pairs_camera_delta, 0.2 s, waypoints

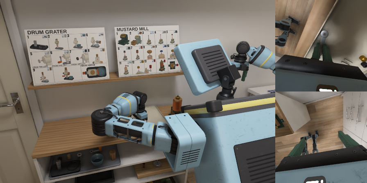R 632 -73 1145, 1 92 40, 97 -11 23, 110. L 11 227 1122, 0 91 40, -54 -34 77, 11. Base. Camera 674, -1 -92 -40

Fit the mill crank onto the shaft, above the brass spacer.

R: position x=+0 y=+0 z=+0 | L: position x=+0 y=-3 z=-1 rotation rx=+0.0 ry=-0.1 rz=+0.0 grip=-11 | base forward=+0 left=+0 turn_left=+0.0
